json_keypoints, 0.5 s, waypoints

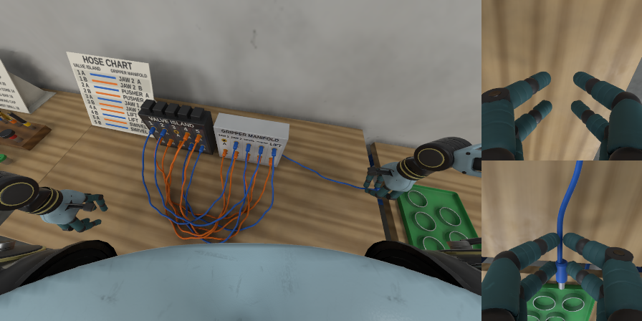R 318 -457 919, 1 -1 -100, 99 -12 1, 2, tips 19 -9 130, 19 9 130, -19 12 130, -19 -12 130. L 226 455 932, 0 0 -100, -100 8 0, 23, tips 19 20 131, 19 -19 131, -19 -19 131, -19 19 131. Base. Head 0 60. Camera 120 1 1445, 51 0 -86, 0 -100 0
{"right": {"points": [317.3, -455.3, 1039.3, 307.0, -455.5, 919.2, 328.9, -458.2, 919.3], "thumb": [18.6, -9.1, 129.9], "index": [18.6, 9.2, 129.5], "middle": [-18.6, 11.7, 130.1], "ring": [-18.6, -12.3, 130.2]}, "left": {"points": [225.8, 454.8, 1051.5, 205.0, 456.4, 931.5, 247.6, 453.2, 931.6], "thumb": [18.8, 19.7, 131.1], "index": [18.6, -19.3, 130.8], "middle": [-18.6, -19.1, 130.7], "ring": [-18.6, 19.0, 131.0]}, "base": [0.0, 0.0, 0.000], "head": [0.002, 1.039]}

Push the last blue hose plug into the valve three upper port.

{"right": {"points": [274.3, -459.0, 1041.2, 264.4, -457.1, 921.2, 284.1, -461.7, 921.2], "thumb": [18.7, 10.2, 119.5], "index": [18.6, -19.1, 112.1], "middle": [-18.6, -18.7, 111.6], "ring": [-18.6, 18.9, 111.7]}, "left": {"points": [224.8, 454.3, 1051.9, 204.3, 455.9, 931.8, 247.0, 452.7, 932.1], "index": [18.6, -19.3, 130.7], "ring": [-18.6, 18.9, 131.0]}}
